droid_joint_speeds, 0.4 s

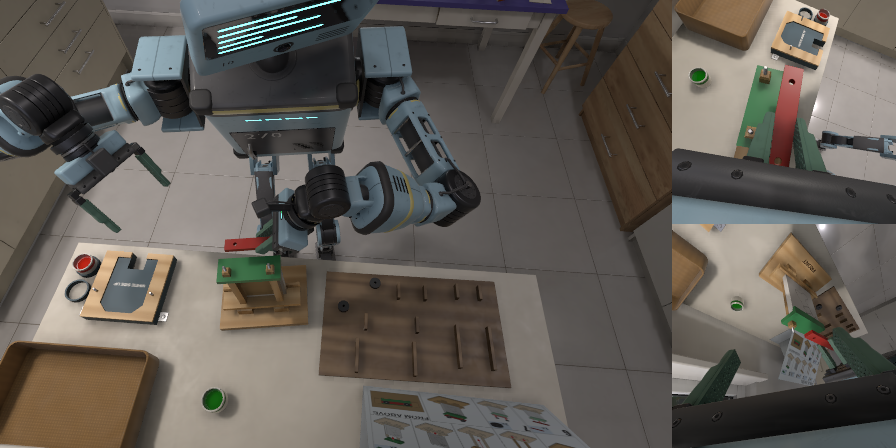R joints 114 71 -43 127 -68 91 -171, 396 -255 387, 34 44 -83, -80 60 -1, 110. L joints 106 22 -59 108 -88 80 -8, 446 -41 294, -1 -63 -77, -100 1 0, 23. Torso joints 392. Base. Camera 814 67 973, -51 5 -86, 8 100 1

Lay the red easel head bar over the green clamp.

[0.00, 0.00, 0.00, 0.00, 0.00, 0.00, 0.01, 0.00, -0.02, -0.16, -0.05, -0.33, -0.06, -0.07, -0.22, 0.88, 0.000, 0.000, 0.000, 0.000]
